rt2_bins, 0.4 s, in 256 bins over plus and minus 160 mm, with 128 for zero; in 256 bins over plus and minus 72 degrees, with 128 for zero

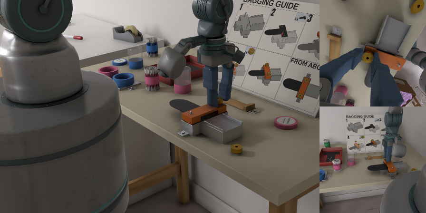R 462 -87 63, 0 -1 -100, -99 12 0, 26. Camera -360 -749 514, 63 67 -40, 71 -70 -6

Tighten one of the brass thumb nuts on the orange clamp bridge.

0 133 135 128 128 128 38 212
